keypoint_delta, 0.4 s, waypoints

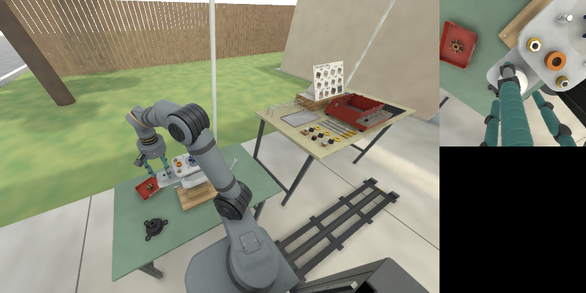R -277 568 448, 0 100 0, 89 0 45, 75. Base. Camera 864, 0 67 74, 100 0 0

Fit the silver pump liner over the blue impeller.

R501533501499500499499501500 B500500500
